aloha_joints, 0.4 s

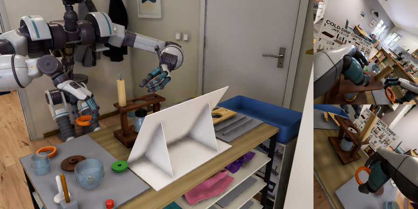R joints 86 67 -67 134 54 -64 43, 590 -189 142, 2 1 -100, 90 44 3, 72, tips 21 11 153, 30 104 154, 6 104 154. L joints 74 61 -56 118 88 -22 59, 682 82 241, -7 -93 -37, -100 9 -2, 36, tips 22 -30 153, 33 -86 154, 9 -86 154. Torso joints 448. Base. Camera 1549 -568 588, -72 58 -38, 64 77 -3
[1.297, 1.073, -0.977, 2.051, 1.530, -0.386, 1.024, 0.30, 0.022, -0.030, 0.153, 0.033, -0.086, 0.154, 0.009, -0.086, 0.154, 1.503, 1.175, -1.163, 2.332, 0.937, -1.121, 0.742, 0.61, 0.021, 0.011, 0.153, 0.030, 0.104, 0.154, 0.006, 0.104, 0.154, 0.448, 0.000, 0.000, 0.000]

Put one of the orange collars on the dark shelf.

[1.321, 1.174, -0.914, 1.963, 1.766, -0.609, 0.636, 0.30, 0.022, -0.029, 0.153, 0.033, -0.086, 0.155, 0.009, -0.086, 0.155, 1.632, 0.981, -1.134, 2.427, 0.918, -1.462, 1.039, 0.48, 0.022, 0.028, 0.152, 0.029, 0.091, 0.153, 0.006, 0.099, 0.154, 0.447, 0.000, 0.000, 0.000]
